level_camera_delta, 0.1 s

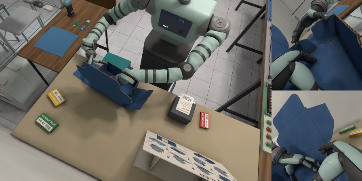R -132 828 564, 83 19 -53, -53 -5 -85, 81, tips 13 -16 100, 18 95 101, 3 96 102. L -68 891 499, -2 100 5, 98 3 -17, 81, tips 13 7 103, 18 -89 104, 3 -90 105. Base. Camera 905, 8 88 47, 100 -9 0

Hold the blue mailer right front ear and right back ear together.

R496509496499499501500t494503501i500495502m497499501 L501511500501500497488t503499500i500500500m502506502 B500500500
